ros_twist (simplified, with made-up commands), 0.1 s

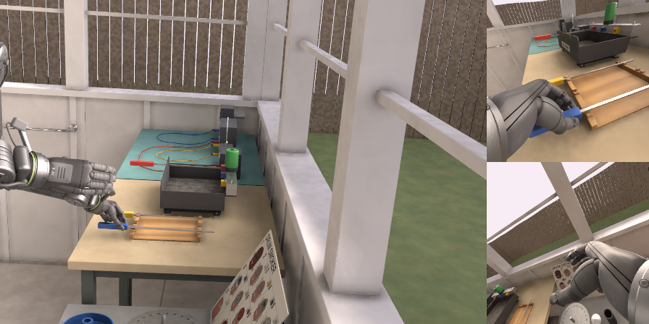R 462 -284 397, 24 91 -34, 97 -26 0, 64, tips 13 1 105, 18 78 106, 3 78 105, -10 78 102, -23 79 90. L 428 281 35, 55 1 -84, 1 -100 0, 11, tips 13 -23 104, 21 -47 105, 5 -47 105, -8 -34 49, -18 -34 44. Base. Camera 695 -1350 753, 6 96 -29, 100 -4 7

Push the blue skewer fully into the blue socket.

right_twist: {linear: {x: 0.000, y: 0.000, z: 0.000}, angular: {x: 0.00, y: 0.00, z: 0.00}}
right_gripper: {position: 0.065}
right_thumb: {thumb_x: 0.000, thumb_y: 0.000, thumb_z: 0.000}
right_index: {index_x: 0.000, index_y: 0.000, index_z: 0.000}
right_middle: {middle_x: 0.000, middle_y: 0.000, middle_z: 0.000}
right_ring: {ring_x: 0.000, ring_y: 0.000, ring_z: 0.000}
right_little: {little_x: 0.000, little_y: 0.000, little_z: 0.000}
left_twist: {linear: {x: -0.003, y: 0.126, z: 0.143}, angular: {x: -0.02, y: -0.14, z: 0.00}}
left_gripper: {position: 0.000}
left_thumb: {thumb_x: 0.000, thumb_y: 0.000, thumb_z: 0.000}
left_index: {index_x: 0.000, index_y: 0.000, index_z: 0.000}
left_middle: {middle_x: 0.000, middle_y: 0.000, middle_z: 0.000}
left_ring: {ring_x: 0.000, ring_y: 0.000, ring_z: 0.000}
left_little: {little_x: 0.000, little_y: 0.000, little_z: 0.000}
cmd_vel: {linear: {x: 0.000, y: 0.000}, angular: {z: 0.00}}
